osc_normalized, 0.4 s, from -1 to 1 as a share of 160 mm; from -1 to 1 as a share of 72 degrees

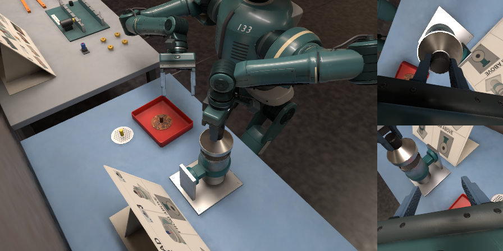R 366 64 250, 38 66 -64, 87 -50 0, 80. L 356 261 247, 0 0 -100, 89 45 0, 35. Base. Camera 723 687 928, -35 -55 -76, -85 53 0

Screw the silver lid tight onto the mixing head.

[0.000, 0.000, 0.000, 0.000, 0.000, 0.000, -0.46, -0.003, 0.001, -0.190, -0.002, 0.006, -0.013, 1.00, 0.000, 0.000, 0.000]
